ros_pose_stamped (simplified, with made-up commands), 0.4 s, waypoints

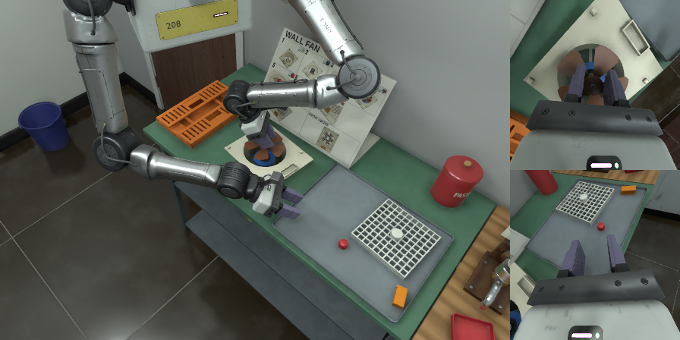R 497 87 145, 54 75 -37, 81 -58 0, 38. L 240 131 129, 31 41 -86, 81 -59 0, 32. Base. Camera 953 -229 958, -58 26 -77, 40 92 0
right_pose: {position: {x: 0.4973, y: 0.0873, z: 0.1451}, orientation: {x: -0.737, y: -0.379, z: -0.498, w: 0.255}}
right_gripper: {position: 0.0382}
left_pose: {position: {x: 0.2400, y: 0.1313, z: 0.1286}, orientation: {x: -0.859, y: -0.438, z: -0.239, w: 0.119}}
left_gripper: {position: 0.0320}
base: {forward: 0.0000, left: 0.0000, turn_left: 0.000}

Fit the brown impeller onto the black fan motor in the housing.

right_pose: {position: {x: 0.4975, y: 0.0879, z: 0.1443}, orientation: {x: -0.735, y: -0.381, z: -0.498, w: 0.258}}
left_pose: {position: {x: 0.2424, y: 0.1324, z: 0.1185}, orientation: {x: -0.859, y: -0.438, z: -0.239, w: 0.119}}
left_gripper: {position: 0.0289}
base: {forward: -0.0005, left: -0.0002, turn_left: 0.000}
